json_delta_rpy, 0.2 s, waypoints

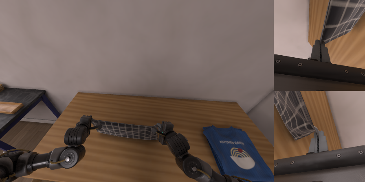R 498 -83 1054, 76 27 -60, 64 -12 76, 2. L 484 353 1054, 77 21 -60, -63 6 -78, 2. Base. Head 7 41. Camera 136 11 1648, 74 9 -66, 12 -99 0

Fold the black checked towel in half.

{"right": {"position": {"x": -23.8, "y": -1.0, "z": -16.0}, "rotation": {"roll": 0.4, "pitch": 1.1, "yaw": 0.5}, "grip": 0.00}, "left": {"position": {"x": -23.1, "y": 1.1, "z": -16.1}, "rotation": {"roll": 0.4, "pitch": 0.6, "yaw": 0.5}, "grip": 0.00}, "base": {"forward": -0.2, "left": 0.0, "turn_left": 0.0}}
